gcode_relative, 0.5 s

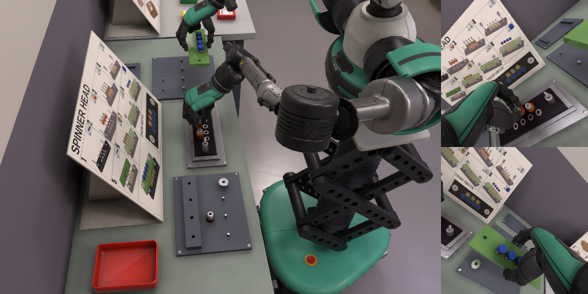R 467 -244 139, 0 0 -100, 100 1 0, 52, tips 15 13 125, 24 80 125, 6 80 126, -10 42 56, -22 42 51. L 481 2 64, 1 0 -100, -100 0 -1, 4, tips 16 -36 124, 24 -55 125, 6 -55 126, -10 -43 56, -22 -42 51. Base. Camera 522 783 808, -9 -67 -74, -99 11 2

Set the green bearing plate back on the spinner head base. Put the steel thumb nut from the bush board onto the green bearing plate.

T1 G91 G1 X0.0 Y0.0 Z0.0 A0.0 B0.0 C0.0 S36.8
T1 M100 (thumb) 0.9 -0.5 -0.8
T2 G91 G1 X0.0 Y0.2 Z-16.7 A0.0 B0.0 C0.0 S0.0
